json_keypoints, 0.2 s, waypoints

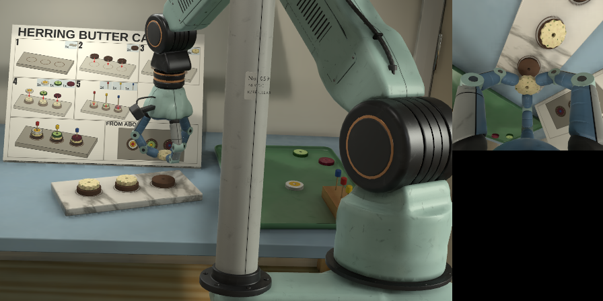R 475 286 71, 0 -1 -100, 95 32 0, 30, tips 0 -24 131, 20 11 131, -20 11 131. Base. Camera -916 326 604, 93 -11 -34, -9 -99 7
{"arm": {"points": [475.6, 286.9, 191.1, 451.8, 278.2, 71.1, 499.2, 294.2, 71.0], "thumb": [0.0, -23.9, 131.4], "index": [19.9, 10.6, 131.2], "middle": [-19.9, 10.6, 131.1]}, "base": [0.0, 0.0, 0.000]}

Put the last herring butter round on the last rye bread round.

{"arm": {"points": [475.1, 289.2, 192.1, 458.5, 283.4, 72.0, 492.3, 294.7, 72.1], "thumb": [0.0, -21.0, 129.5], "index": [16.0, 8.4, 129.3], "middle": [-16.0, 8.3, 129.2]}}
